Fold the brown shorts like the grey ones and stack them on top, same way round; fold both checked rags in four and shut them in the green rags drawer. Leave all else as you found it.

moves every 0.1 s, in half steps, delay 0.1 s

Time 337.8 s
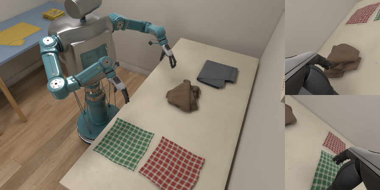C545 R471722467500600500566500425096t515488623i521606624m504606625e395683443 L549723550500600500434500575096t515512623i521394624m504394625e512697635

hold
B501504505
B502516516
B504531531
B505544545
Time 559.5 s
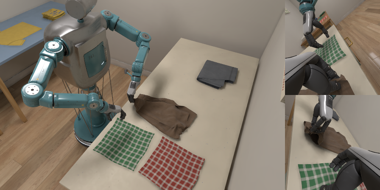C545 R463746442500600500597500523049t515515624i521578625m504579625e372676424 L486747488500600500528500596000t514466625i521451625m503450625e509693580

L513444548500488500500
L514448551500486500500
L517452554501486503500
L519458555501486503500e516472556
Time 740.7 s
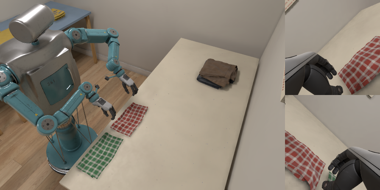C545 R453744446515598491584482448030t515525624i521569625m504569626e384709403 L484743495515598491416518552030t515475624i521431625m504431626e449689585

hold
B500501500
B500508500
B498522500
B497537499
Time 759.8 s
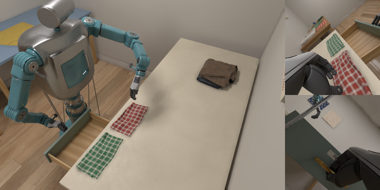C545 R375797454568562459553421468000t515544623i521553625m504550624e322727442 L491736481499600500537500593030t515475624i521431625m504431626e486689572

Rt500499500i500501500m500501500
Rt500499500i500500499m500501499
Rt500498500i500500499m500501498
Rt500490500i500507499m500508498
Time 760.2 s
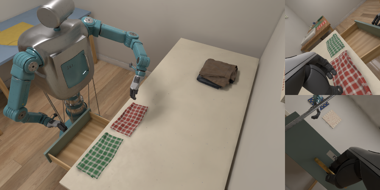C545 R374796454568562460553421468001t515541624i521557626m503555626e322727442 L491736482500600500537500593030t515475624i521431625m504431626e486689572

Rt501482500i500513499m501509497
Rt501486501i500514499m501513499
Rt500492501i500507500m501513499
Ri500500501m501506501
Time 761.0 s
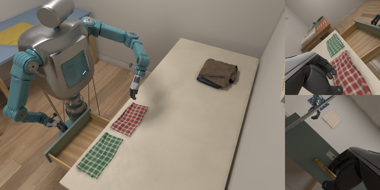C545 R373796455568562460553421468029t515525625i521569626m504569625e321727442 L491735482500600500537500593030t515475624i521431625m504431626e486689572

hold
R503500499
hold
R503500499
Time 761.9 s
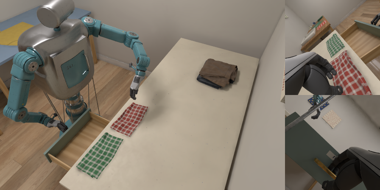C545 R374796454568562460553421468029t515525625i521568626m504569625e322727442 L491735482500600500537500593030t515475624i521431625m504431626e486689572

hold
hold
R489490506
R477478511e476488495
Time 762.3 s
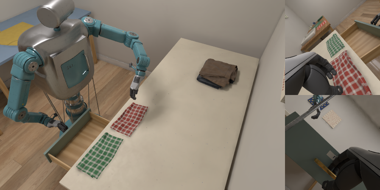C545 R374796454568562460553421468029t515525625i521568626m504569625e321727442 L491735482500600500537500593030t515475624i521431625m504431626e486689572

R473458510501500503500e462472482
R479440502504498506500
R488434492506496511500
R495436487507496514500
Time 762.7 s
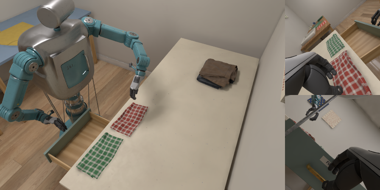C545 R370788456566564461555423467029t515525625i521568626m504569625e315721437 L491735482500600500537500593030t515475624i521431625m504431626e486689572

R506442478509496515500
R516446474509496515500
R525452470510488516500
R532458464509482518500
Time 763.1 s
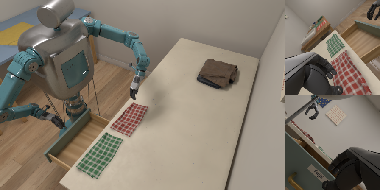C545 R371774451558575468566434464029t515525625i521568626m504569625e311705422 L491735482500600500537500593030t515475624i521431625m504431626e486689572

R539464463509478519500
R545470464509478519500
R552476464507476519500
R555478466507476519500
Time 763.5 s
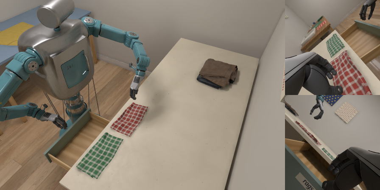C545 R379767444550584482580446472029t515525625i521568626m504569625e312688411 L491735482500600500537500593030t515475624i521431625m504431626e486689572

R557480467504476520500
R557480471502474519500
R557478476501472516500
R556478479501474516500
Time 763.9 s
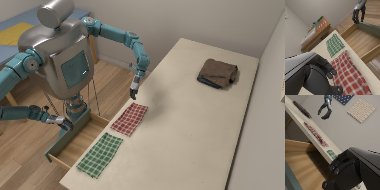C545 R390764438541591491589458485029t515525625i521568626m504569625e313680408 L491735482500600500537500593030t515475624i521431625m504431626e486689572

R557478482502474519500
R555478486502474519500
R550478492502476514500
R546482497501480512500
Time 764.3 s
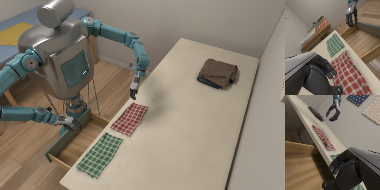C545 R403759434529596500596471504029t515525625i521568626m504569625e316675405 L491735482500600500537500593030t515475624i521431625m504431626e486689572

R545484499501482512500
R547482502499480511500
R553480505498478510500
R558480509498474510500
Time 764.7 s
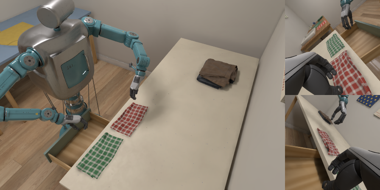C545 R411756434522598503596478516029t515525625i521568626m504569625e320677404 L491735482500600500537500593030t515475624i521431625m504431626e486689572

R562480513498472510500
R568478520496472509500e583500477
R571478524496470509500
R572476525496470509500 L500500500
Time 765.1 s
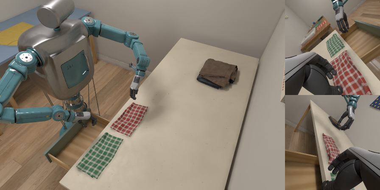C545 R426751438514599504591486538029t515525625i521568626m504569625e340678398 L491736482500600500537500593030t515475624i521431625m504431626e486689572

R572476526496472509500
R571476528495472506500
R573476527495472506500
R573476527497470507500
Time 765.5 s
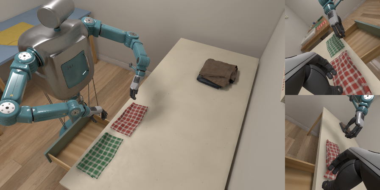C545 R441746444507600502582493557029t515525625i521568626m504569625e360676398 L491735482500600500537500593030t515475624i521431625m504431626e486689572

R572476526496470509500
R562480524497476507500
R546484519498482504500
R525490512499490502500
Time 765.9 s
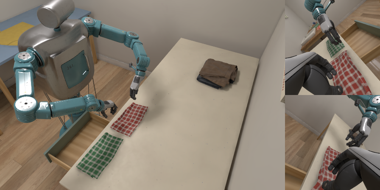C545 R455741449500600501569499572029t515525625i521568626m504569625e377676402 L491736482500600500537500593030t515475624i521431625m504431626e486689572

R509496504
R502500501
hold
Ri500501500 Lt500502500i500499500m500499500
R501502498500504500500t500497500i500503500m500503501 L502502501500496500500t500503500i500497500m500497500
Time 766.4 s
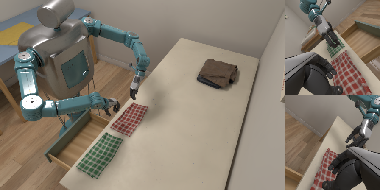C545 R457740450500600500567500574029t515525625i521568626m504569625e379676403 L491735482500600500537500593030t515475624i521431625m504431626e486689572

R504504495500510500500m500503501 L503504499500490500500
R510506493500518500500m500503500 L504508500500480500500
R515508491500524500500i500501500 L506512501500472500500
R517508492500528500500e504488500 L508512502498470499500
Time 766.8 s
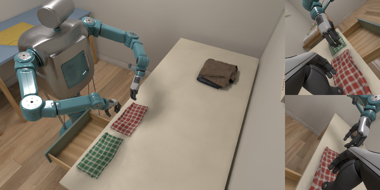C545 R458741449500600500574500567034t515522625i521571626m504572626e379676403 L492737482500600500527500596035t515478624i521428625m504428626e486690574

R515508491498530499500 L508512502498468499500
R515508491499530497500 L508514502500468500500
R516510490501530498500 L507514499500468500500
R516510490500530500500 L507512499500468500500
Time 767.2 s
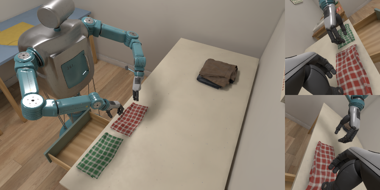C545 R461743447501600500585499552035t515522625i521572626m504572625e380674403 L494739482500600500507500600036t515478624i521428625m504428626e485691576

R516510490500530500500 L508512502500468500500
R515510491500530500500 L508514502498468499500
R515510491500530500500 L509514500498468499500
R516508490500530500500 L509512500500468500500
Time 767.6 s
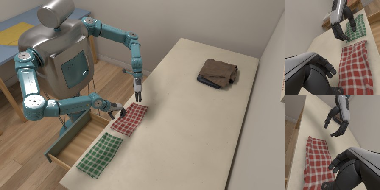C545 R465745445500600500595500532035t515522625i521572626m504572625e381676404 L495742482500600499483501599036t515478624i521428625m504428626e484693578

R514510489500530500500 L509512500500468500500e497506497
R516510490499530497500 L508512502501468498500
R515508491499530497500 L506512501501468498500
R515510491500530500500 L506514501500468500500
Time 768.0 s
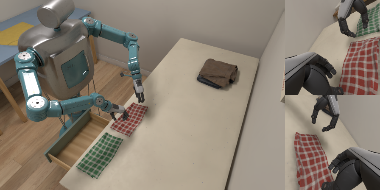C545 R469747443501600500600499508035t515522625i521572626m504572625e383681406 L497745482501600499458501591036t515478624i521428625m504428626e483695577

R516510490500530500500 L507514499500468500500
R516510490500530500500 L509514500500468500500
R515508491500530500500 L508514502500468500500
R515508491500530500500e520508514 L508512502498468499500
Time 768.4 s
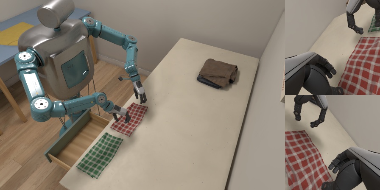C545 R472749441501600500599499485035t515522625i521572626m504572625e386685408 L499748482501600499437501578036t515478624i521428625m504428626e481699575

R516510490498530499500 L508514502498468499500
R515512491498530499500 L507516499500470500500
R513518491500530500500 L507520499500470500500
R512520492500528500500 L506524501501468498500
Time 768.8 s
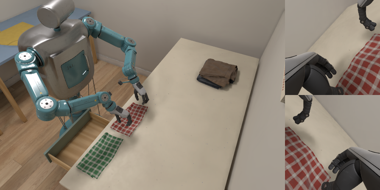C545 R475752439501600499593499464035t515522625i521572626m504572625e390687412 L501751482501600499421501562036t515478624i521428625m504428626e479703571

R512522492500528500500 L506526501501468498500
R511530494498522499500 L504532500500476500500
R509538495498512499500 L504540500500488500500e490512489
R506542496 L502542501500496500500e492510494
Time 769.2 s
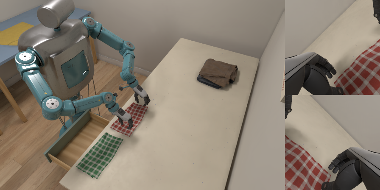C545 R478757437501600499585498448035t515522625i521572626m504572625e393692416 L502757482501600499411501545036t515478624i521428625m504428626e476707567

R503540497 L502540501e490512498
R498530499500500500500 L499530502e492510498
R499512502 L500512500
hold
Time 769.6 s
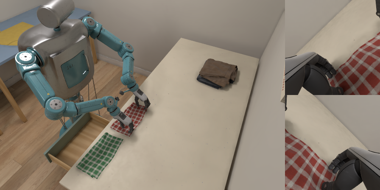C545 R478764437501600499585498447035t515522625i521572626m504572625e394695418 L502764482501600499410501544036t515478624i521428625m504428626e475708567

R500500500
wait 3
L501500498
hold
hold
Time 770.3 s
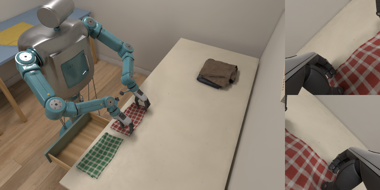C545 R478764437501600499585498447035t515522625i521572626m504572625e394695418 L502764482501600499410502544036t515478624i521428625m504428626e475708567

hold
R500502500 L500502500
R500504500 L500504500
R500508500 L500508500
R500508500 L500508500
R500510500 L500510500
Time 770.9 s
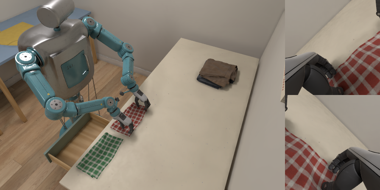C545 R478765437501600499585498447035t515522625i521572626m504572625e394695418 L503765482501600499410502544036t515478624i521428625m504428626e475709567

R500510500 L500510500
R500508500 L500508500
R500504500 L500506500
hold
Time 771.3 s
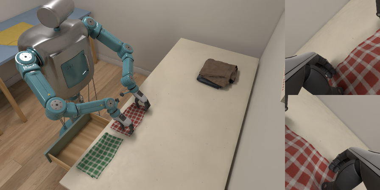C545 R478767437501600499585498447035t515522625i521572626m504572625e394696419 L503767482501600499410502544035t515478624i521428625m504428626e474709566

hold
Rt501506500i500494500m500495500 Lt501495500i500505500m500506500
hold
Ri500493500m500495500 Lm500506500
Rt500506500i500493500m500495500 Lt500496500i500505500m500506500
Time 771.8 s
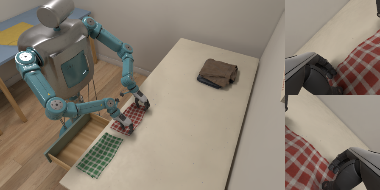C545 R478767437501600499585498447026t515526625i521567626m504568625e394696419 L502767482501600499410502544028t515475624i521432625m504433626e474709566

Ri500493500m500495500 Lt500496500i500505500m500506500
Rt500505500i500493500m500495500 Lt500496500i500505500m500506500
Rt500506500i500493500m500495500 Lt500496500i500505500m500506500
Rt500506500i500493500m500495500 Lt500495500i500505500m500506500
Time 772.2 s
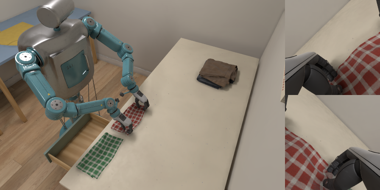C545 R478767437501600499585498447015t515531625i521559626m504562625e394696419 L502767482501600499410502544019t515472624i521437625m504439626e474709566

Rt500506500i500492499m500495500 Li500505500m500506500
Rt500506500i500492499m500495500 Lt500495500i500506500m500506500
Rt500506499i500492498m500495500 Lt500495500i501506500m500506500
Rt500507500m500495500 Lt500494500i501506500m500506500
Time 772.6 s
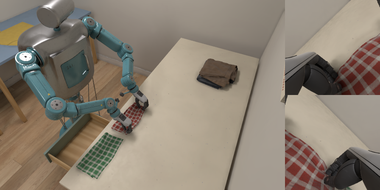C545 R478767437501600499585498447002t515537625i521551626m504556626e394696419 L502767482502600499410502544009t515468625i521443626m504446626e474709566

R501504498t500508500m500494500 Lt500494499i500506499m500506499
Rt500503499i500498500m500494500 Lt500494499i500506499m500505499
Rm500494499 Lt500493500i500506499
Rt502519494i498489495m500494497 Lt500498500m500502499
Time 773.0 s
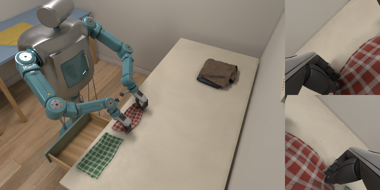C545 R478767437502600499585498447000t515538626i522551626m504551626e394696419 L502767482502600499410502544001t515465625i521447626m504450626e474709566

Rt503531489i497483492m501492495 Lt501491498i499505498m500505498
Rt505541483i497478489m501490494 Lt502478492i498514495m501509496
Lt504468486i497520491m501512494
Lt504465484i497523489m502513493
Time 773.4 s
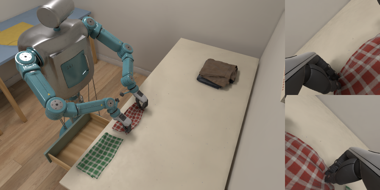C545 R478767437501600499585498447000t515541626i522549625m503549625e394696419 L503767482502600499410502544000t515464625i522449626m504451626e474709566

Rt504538482m503490494 Lm500513492
hold
hold
hold
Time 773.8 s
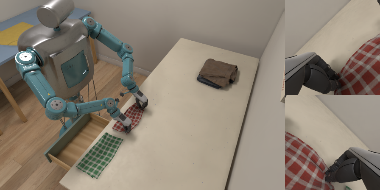C545 R478767437502600499585498447000t515541626i521550625m502548625e394696419 L503767482502600499410502544000t516464625i521450626m504453625e474709566

R499500497 L499504502
R498494499 L498498504
R500488500 L498492504
R499482502 L499484502
R497478501 L499480502
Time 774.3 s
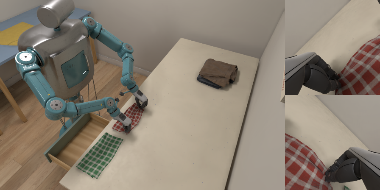C545 R478765437501600499585498447000t515541626i521550625m502548625e394696418 L502765482501600499410502544000t516464625i521450626m505454625e474709567

R497480501e500484491 L497480501
R499480502 L497480501
R499480502 L500480500
R497484501 L500484500
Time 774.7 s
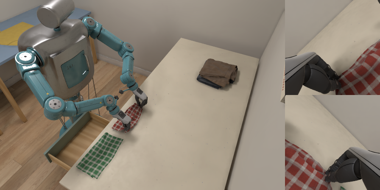C545 R477761437501600499585498447000t515541626i521550625m502548625e394693417 L502761482501600499410502544000t516464625i521450626m505454625e475708567

R497490501 L499488502
hold
L500498500
R500500500
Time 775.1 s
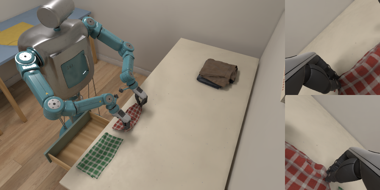C545 R477759438501600499585498447000t514541626i521549625m502548625e393692416 L502759483501600499410502544000t516464625i521450626m505455625e476707568

hold
Li499503499
Li499493502
Li499493502
Lt504474486i499493501
Li499493501
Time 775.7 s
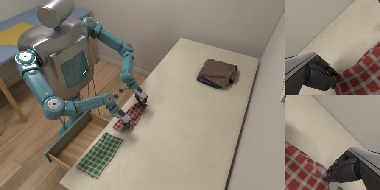C545 R477759438501600499585498447000t515541626i521549625m502548625e393692416 L502759483501600499410502544000t517449621i521436629m505461621e476707568

Li500493501
Li500493501
Li500493500
Li500493500
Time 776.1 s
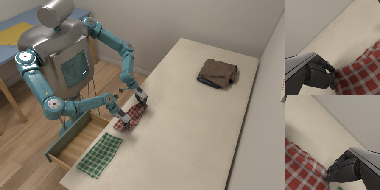C545 R477759438501600499585498447000t514541626i521549625m502548625e393692416 L502759483501600499410502544000t518438615i521423630m505462620e476707568

Li500493500
Li500493499
Li500493499m500501500
Li500493499
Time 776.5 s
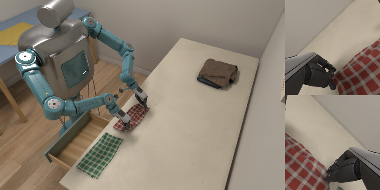C545 R477759438501600499585498447000t514541626i521549625m502548625e393692416 L502759483501600499410502544000t519432611i521416629m505463619e476707568

Li501493499
Lt498516507i500511499m499487504
Lt496547514i500512498m499465506
L502498501i499507497m499465505
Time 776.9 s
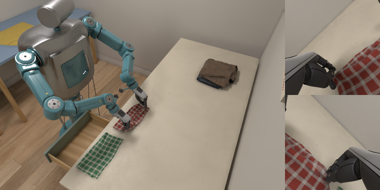C545 R477759438501600499585498447000t514541626i521550625m502548625e393692416 L502759483501600499410502544000t519438614i522419629m505457621e476707568

L501496503i500501497
L503496503t499516501i500501498m500489500
L503496503i500502499
L503496503
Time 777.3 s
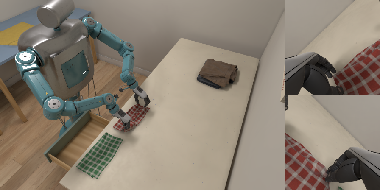C545 R477759438501600499585498447000t515541626i521550625m502548625e393692416 L502758483501600499410502544040t515480624i521425625m504425625e476707568

L501496503
L501496503
L503496503
L503496503
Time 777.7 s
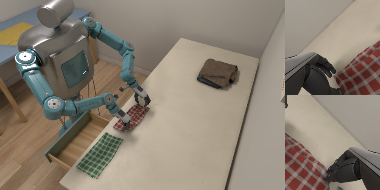C545 R477759438501600499585498447000t515541626i521550625m502548625e393692416 L503757484501600499410502544041t515481624i521425625m504425625e477706569

L503496503
L503496503
L503496503
L500496504
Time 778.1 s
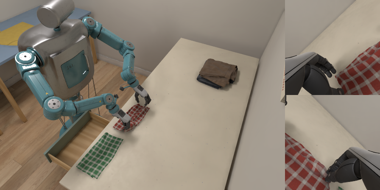C545 R477759438501600499585498447000t515541626i521550625m502548625e393692416 L503756485501600499410502544041t515481624i521425625m504425625e477706570

L500496504
L503498503
L503498503
hold
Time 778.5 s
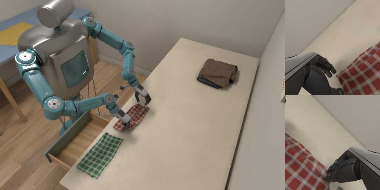C545 R477759438501600499585498447000t515541626i521550625m502548625e393692416 L503756485501600499410502544041t515481624i521425625m504425625e477706570

hold
hold
L503500497503500503500t500498500
L507502494505500509500t500494500i500503500m500502500
L510502492507502514500t500499500i500501500m500501500e508484482
